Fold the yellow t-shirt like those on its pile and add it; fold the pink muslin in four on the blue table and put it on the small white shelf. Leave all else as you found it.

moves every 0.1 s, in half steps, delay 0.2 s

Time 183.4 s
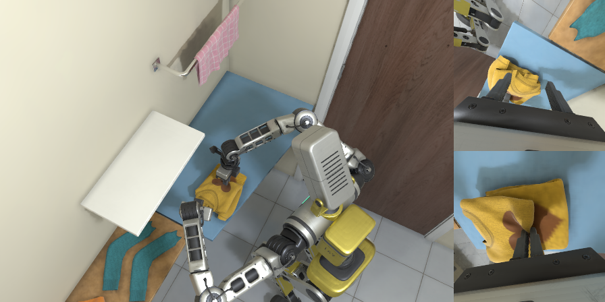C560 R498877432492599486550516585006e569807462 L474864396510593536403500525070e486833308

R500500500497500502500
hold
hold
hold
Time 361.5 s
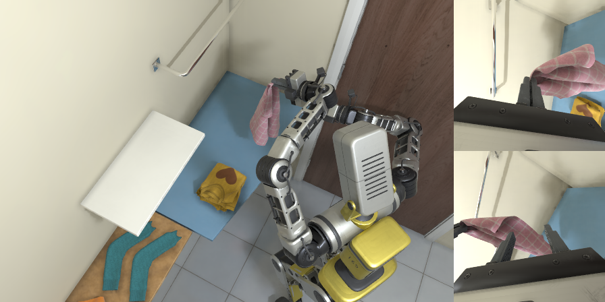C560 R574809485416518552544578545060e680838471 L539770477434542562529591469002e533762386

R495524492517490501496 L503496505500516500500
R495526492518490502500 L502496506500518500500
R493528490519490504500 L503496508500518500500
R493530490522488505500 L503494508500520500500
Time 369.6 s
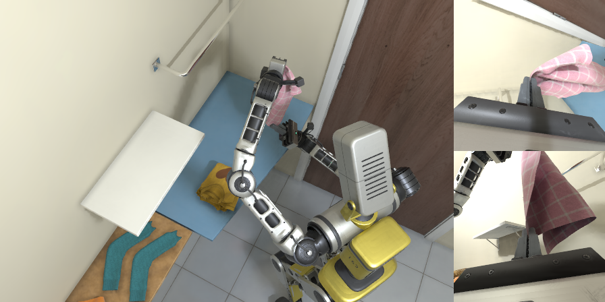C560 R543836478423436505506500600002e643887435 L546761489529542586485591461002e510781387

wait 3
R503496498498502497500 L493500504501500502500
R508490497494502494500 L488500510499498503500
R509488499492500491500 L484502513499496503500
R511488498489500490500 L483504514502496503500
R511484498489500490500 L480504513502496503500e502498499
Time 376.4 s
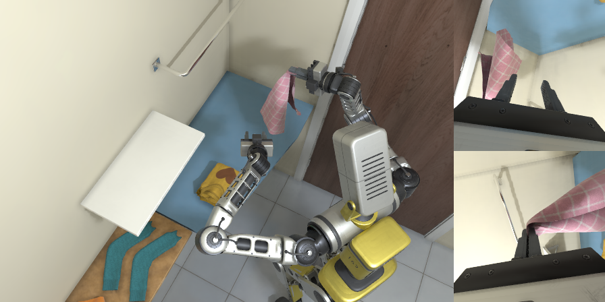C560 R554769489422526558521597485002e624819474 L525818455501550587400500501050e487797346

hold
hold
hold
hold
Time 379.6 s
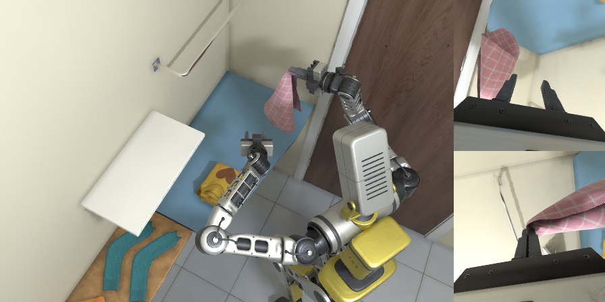C560 R554769489422526558521597485002e624819474 L525818455501550587400500501050e487797346

hold
hold
hold
hold
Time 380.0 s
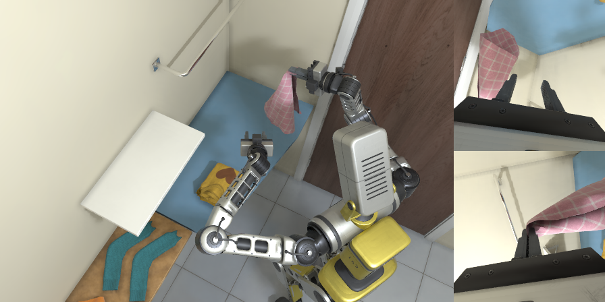C560 R554769489422526558521597485002e624819474 L525818455501550587400500501050e487797346

hold
hold
hold
hold
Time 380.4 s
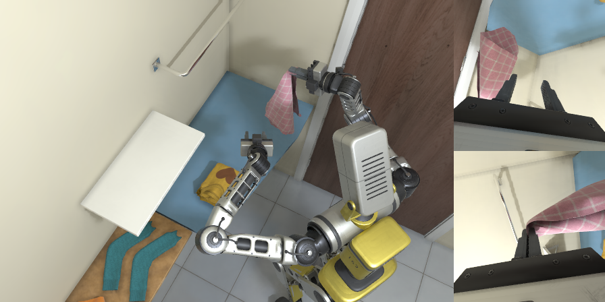C560 R554769489422526558521597485002e624819474 L525818455501550587400500501050e487797346

hold
hold
hold
hold
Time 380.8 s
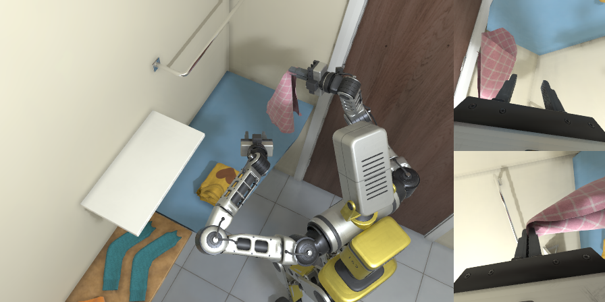C560 R554769489422526558521597485002e624819474 L525818455501550587400500501050e487797346

hold
hold
hold
hold
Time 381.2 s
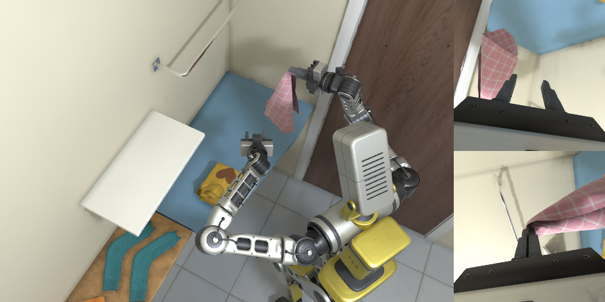C560 R554769489422526558521597485002e624819474 L525818455501550587400500501050e487797346

hold
hold
hold
hold
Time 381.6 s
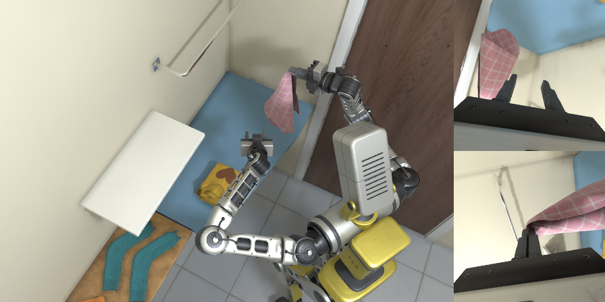C560 R554769489422526558521597485002e624819474 L525818455501550587400500501050e487797346

hold
hold
hold
hold
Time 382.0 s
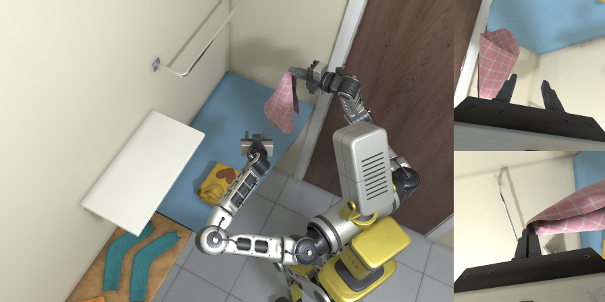C560 R554769489422526558521597485002e624819474 L525818455501550587400500501050e487797346

hold
hold
hold
hold
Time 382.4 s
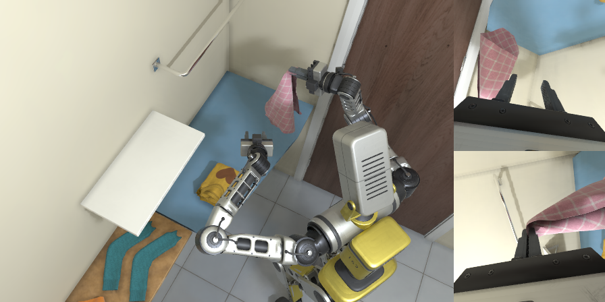C560 R554769489422526558521597485002e624819474 L525818455501550587400500501050e487797346

hold
hold
hold
R501500494500492500500 L502502496500496488500
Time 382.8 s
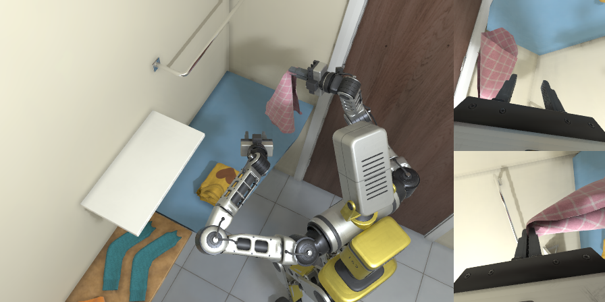C560 R554769489422526558521597485002e624819474 L525818455501550587400500501050e487797346

R501500490500484500500 L504502495499494477500
R502500489500480500500 L506502494499494472500
R503500486500478500500 L507502493499494472500
R502500484498476501500e496512498 L506504491499492472500
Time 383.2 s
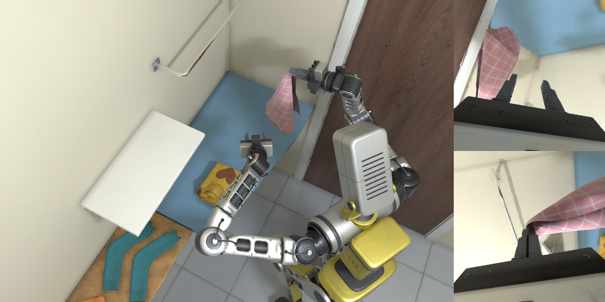C560 R554769488418526552522597486002e625820474 L526818454504550586401511498050e487798345

R501500483498476501500 L506504491497492471500
R501500483500474500500 L506504491496494469500
R503500483500474500500 L504502492496494469500
R503500483500472500500 L504502492495492470500
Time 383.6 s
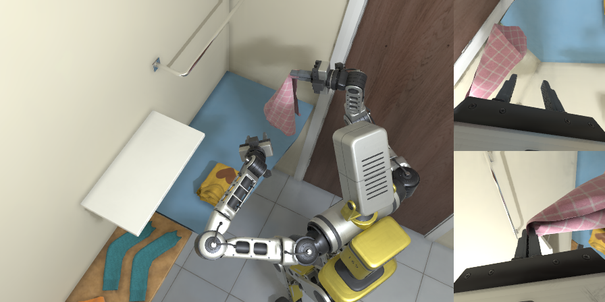C560 R554769484410525536523597490002e625823474 L527819452510550586405532493050e486800343

R502500482500470500500 L507502493495492470500
R503500479500470500500 L507504493495494470500
R503500479500470500500 L504504492494494468500
R501500480500470500500 L504504492492492469500e501500490
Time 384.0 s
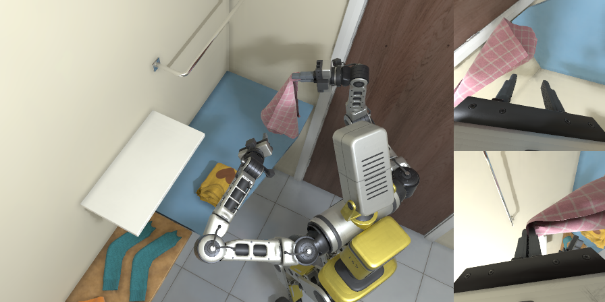C560 R555769480405525517525597495002e626824474 L529819450517550585416552486050e486802341

R502500482500470500500 L506502494492492469500
R502500482500470500500 L506502494492492469500
R501500480500470500500 L506504494491492468500
R502500482500472500500 L506504494489492469500
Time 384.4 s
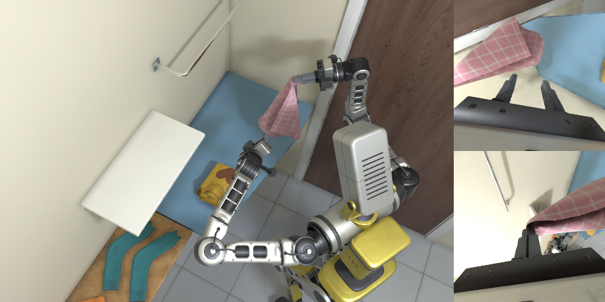C560 R556769476403525495525597501002e625825474 L530820449524550583431569479050e486803339

R504500481500474500500 L506504494489494469500
R502500482502474499500 L506504494486494468500
R502498484502474499500 L507504496486492468500
R502500484500476500500 L505502497486492468500
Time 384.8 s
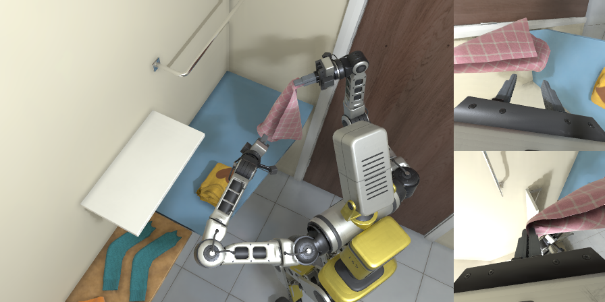C560 R556769472406525476525597506002e623825473 L531821448531550581450581469050e485805338

R502500484500478500500 L505502497486492468500
R501500487500480500500 L505504497485492469500
R502500489500482500500 L505504497485492469500
R502500489500484500500 L505504497483494470500
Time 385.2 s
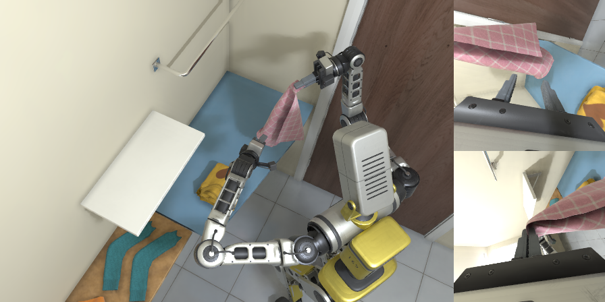C560 R556769469412526460523597511002e621823472 L532821447538550578472586458050e485806338

R501500490500486500500 L505504497483494470500e501496502
R500500493500490500500e504494502 L506502498484492472500
R501500494500492500500e512492507 L506502498482492473500
R502500496500494500500 L505504497480494473500
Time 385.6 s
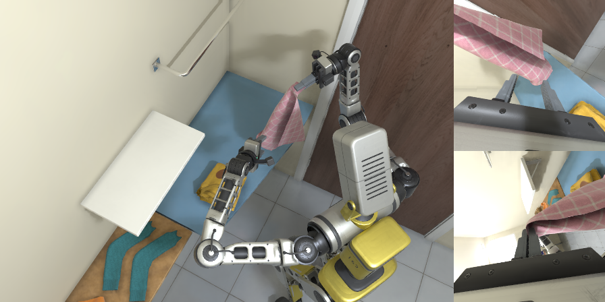C560 R557769467417526450522597513002e620821471 L533822446546550574494584446050e485807338

L503504498480494473500
R500500500500498500500 L503504498480492473500
L506502498480492473500
L505502497481494474500
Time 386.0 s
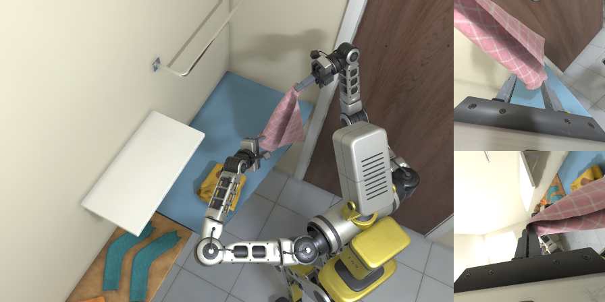C560 R557769466419526447522597514002e621820472 L534823446552550569513575435050e485807339

L503504498479494475500
L502504499479494475500
L504504499477494477500
L504502499479494478500
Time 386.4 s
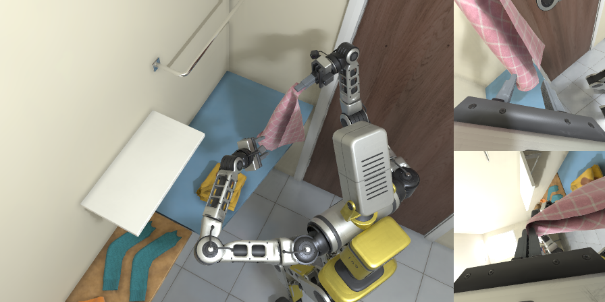C560 R557769466419526447521597514002e621820472 L535823445558550564530560426050e485807341

L504502499477494479500e501490509
L503504498477492479500
L503504498477494479500
L503504501478494481500
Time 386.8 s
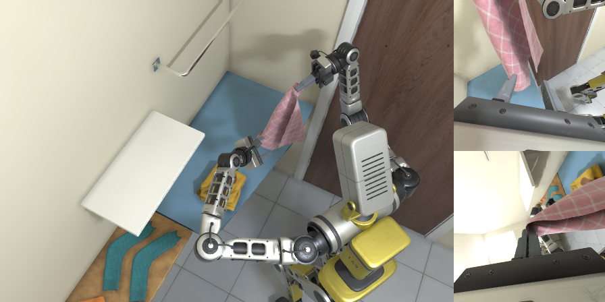C560 R557769466419526447521597514002e621820472 L536824445564550559542541419050e485807343

L503502501478494481500
L503502498476494482500
L503502501477494484500
L503502501477494484500
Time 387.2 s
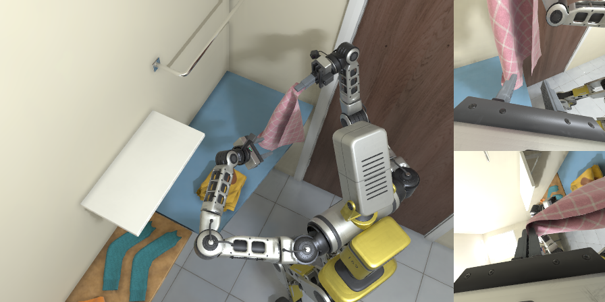C560 R557769466419526447521597514002e621820472 L536825445568550553551520416050e485806345

L501504502480496484500
L500502500487498492500
hold
hold
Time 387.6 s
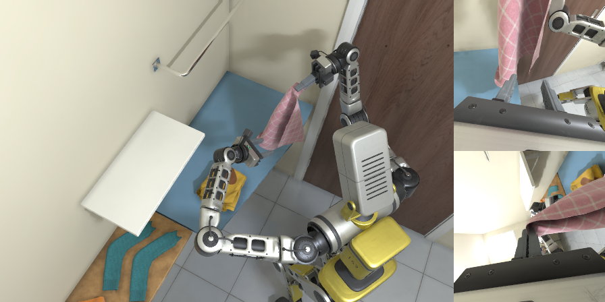C560 R557769466419526447521597514002e621820472 L537825445572550548555501416050e485806348

hold
hold
hold
hold
hold
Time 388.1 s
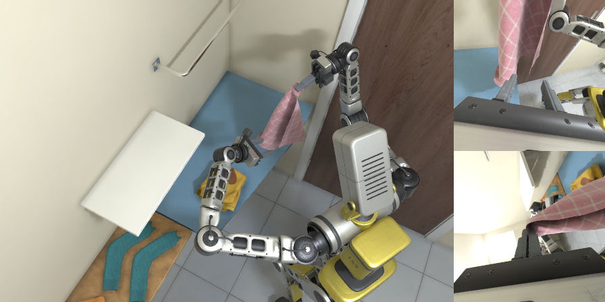C560 R557769466419526447521597514002e621820472 L537825445572550547555500416050e485806348

hold
L508506504
L517510508501502497500
L525514512501506497500
L529516515502506499493
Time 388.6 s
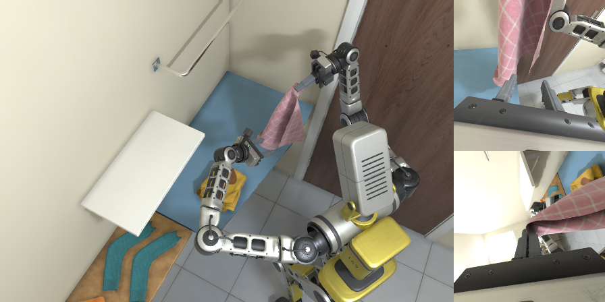C560 R557769466419526447521597514002e621820472 L538826446572550547555500416050e485806349

L533522517502504499500
L536524519502504499491
L539524520502504499500e502518532
L538522521502504499493e502524532
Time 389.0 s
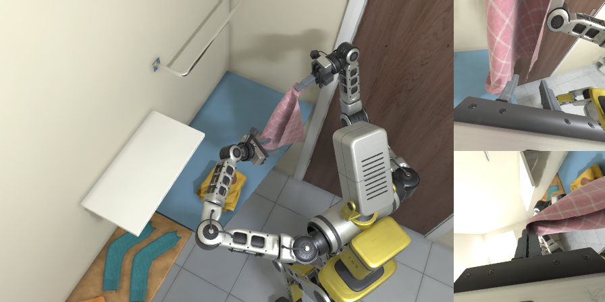C560 R557769466419526447521597514002e621820472 L544830449575549545551500414039e485808353

L536522519e503522529
L531520518501500497500e505514530
R500500500 L526518514e505504523
L519514511e505502518
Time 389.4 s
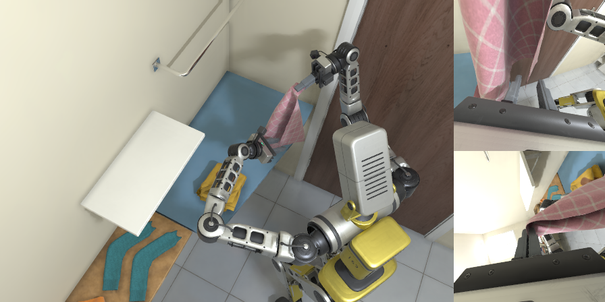C560 R557769466419526447521597514002e621820472 L552835453576548544549500413032e486812361

L512506507
hold
hold
hold
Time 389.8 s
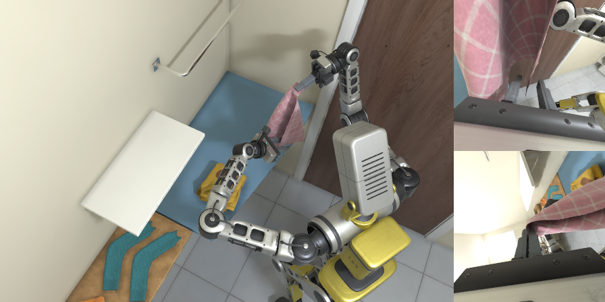C560 R557769466419526447521597514002e621820472 L556837455577547544549500413032e487813364

L499500498500502500488
hold
L500500500500500500500
hold
L500500500500500500489
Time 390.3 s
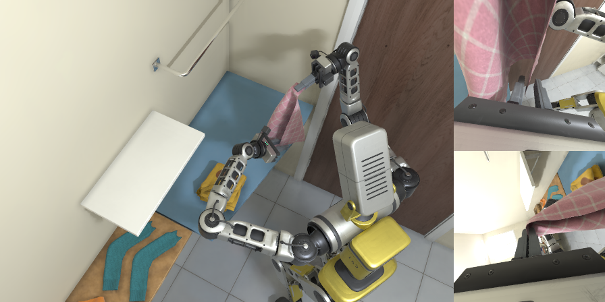C560 R557769466419526447521597514002e621820472 L556837455577547543549500413020e487813364

hold
hold
hold
L500500500500500500491
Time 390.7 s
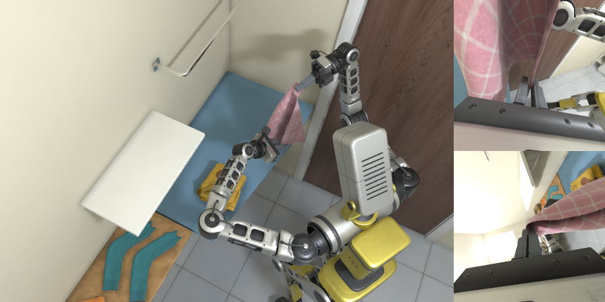C560 R557769466419526447521597514002e621820472 L556837455577547543549500413009e487813364

hold
hold
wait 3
R501500502500508500500 L499500503501498502500
R499500503499516498500 L498500504504496502500
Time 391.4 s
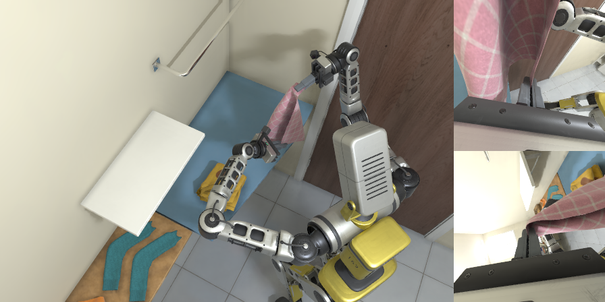C560 R557769466419526447521597514002e621820472 L556837455577547543549500413002e487813364

R501500504497520499500 L496498505505496504500
R501500504497522499500 L492498505508494504500
R501500504497524499500 L491498508508494504500
R499500503496524498500 L491496508507496507500
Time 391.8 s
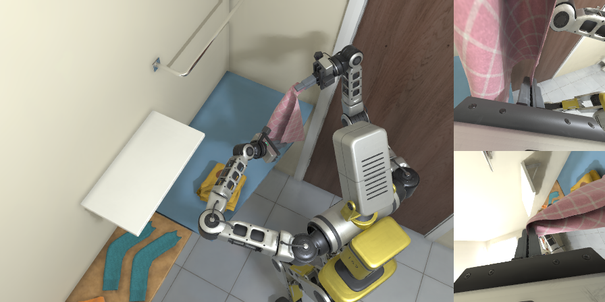C560 R557769466415525454523597511002e622822473 L555837456575547546551503414002e486812364

R499502506494524499500 L489496509508496509500
R499502506494524499500 L488496510510494508500
R501500504494526499500 L484494513511494510500
R502500503494526499500 L483492514512494511500
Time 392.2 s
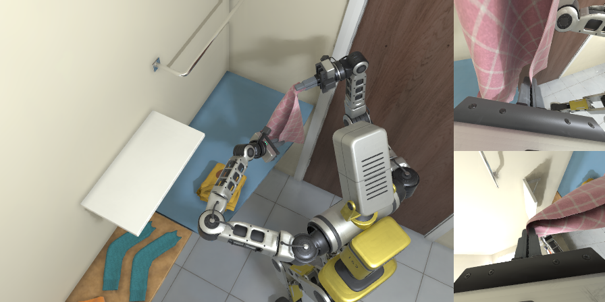C560 R557769468408525471525597502002e625824474 L553836458571548552554511416002e486811363

R502502506494526499500 L482490517512494511500
R502504506493528500500 L480490518512496514500
R502502506493528500500 L479490519513496516500e503482501
R502502503493526500500 L477490520513494516500e503482501
